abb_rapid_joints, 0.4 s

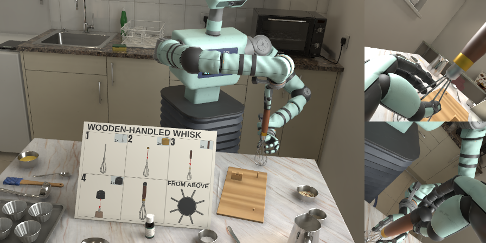R joints 102 34 -78 70 -77 107 58, 457 5 1061, 0 0 -100, -82 57 0, 17, tips 7 26 104, 17 55 105, 2 55 104. L joints 39 43 -75 107 103 51 4, 461 14 883, 34 -94 -5, -94 -34 -5, 20, tips 12 -22 103, 22 -53 105, 3 -57 106. Torso joints 250. Base. Camera 1472 -874 1582, -81 42 -42, 44 90 5
T_ROB_R: MoveAbsJ [102.3,33.6,-78.4,70.4,-76.9,107.1,58.1], vmax, fine, tool0;
T_ROB_R: g_MoveTo 16.9;
T_ROB_R: Set_thumb [7.4,25.9,103.8];
T_ROB_R: Set_index [16.5,55.2,104.6];
T_ROB_R: Set_middle [2.3,55.5,104.3];
T_ROB_L: MoveAbsJ [38.9,42.8,-74.9,107.4,102.9,51.4,4.2], vmax, fine, tool0;
T_ROB_L: g_MoveTo 20.0;
T_ROB_L: Set_thumb [11.6,-22.4,103.5];
T_ROB_L: Set_index [22.2,-53.3,105.5];
T_ROB_L: Set_middle [3.1,-56.8,105.6];
Set_torso [249.7];
Set_base [0.0,0.0,0.0];

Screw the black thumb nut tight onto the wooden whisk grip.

T_ROB_R: MoveAbsJ [98.3,37.5,-73.1,77.7,-78.1,97.3,76.8], vmax, fine, tool0;
T_ROB_R: g_MoveTo 1.8;
T_ROB_R: Set_thumb [25.7,61.8,83.3];
T_ROB_R: Set_index [16.6,34.7,95.8];
T_ROB_R: Set_middle [3.4,42.7,98.5];
T_ROB_L: MoveAbsJ [38.4,42.2,-75.0,106.7,102.2,52.0,3.8], vmax, fine, tool0;
T_ROB_L: g_MoveTo 5.0;
T_ROB_L: Set_thumb [13.2,-48.6,94.4];
T_ROB_L: Set_index [17.2,-36.2,98.8];
T_ROB_L: Set_middle [3.7,-43.3,99.3];
Set_torso [251.9];
